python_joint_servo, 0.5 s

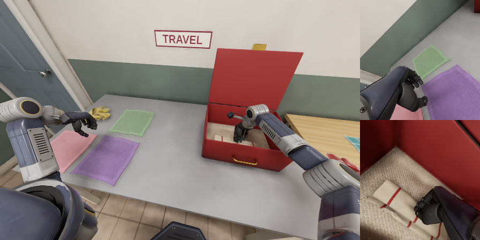R joints 29 72 -77 53 62 -76 25, 619 -222 832, -38 2 -92, 92 -4 -38, 0, tips 14 42 123, 22 48 125, 4 47 124, -12 47 122, -27 49 109. L joints 75 51 -25 94 51 -105 -23, 404 513 982, 0 0 -100, -100 -1 0, 32, tips 15 -23 124, 20 -70 126, 4 -70 126, -12 -71 121, -27 -72 110. Torso joints 539. Base. Head 12 43. Camera 115 18 1406, 72 15 -68, 20 -98 0
right.servo_j([0.511, 1.263, -1.346, 0.928, 1.083, -1.329, 0.443])
right.gripper.move(0.000)
right.move_thumb(0.014, 0.042, 0.123)
right.move_index(0.022, 0.048, 0.125)
right.move_middle(0.004, 0.047, 0.124)
right.move_ring(-0.012, 0.047, 0.122)
right.move_little(-0.027, 0.049, 0.109)
left.servo_j([1.308, 0.887, -0.442, 1.642, 0.884, -1.837, -0.409])
left.gripper.move(0.032)
left.move_thumb(0.015, -0.023, 0.124)
left.move_index(0.020, -0.070, 0.126)
left.move_middle(0.004, -0.070, 0.126)
left.move_ring(-0.012, -0.071, 0.121)
left.move_little(-0.027, -0.072, 0.110)
torso.move(0.539)
base.move(0.000, 0.000, 0.000)
head.move(0.202, 0.744)

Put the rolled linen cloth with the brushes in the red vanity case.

right.servo_j([0.523, 1.256, -1.348, 0.953, 1.088, -1.357, 0.444])
right.move_thumb(0.017, 0.056, 0.118)
right.move_index(0.020, 0.039, 0.121)
right.move_middle(0.004, 0.044, 0.123)
left.move_ring(-0.012, -0.072, 0.121)
left.move_little(-0.027, -0.073, 0.110)
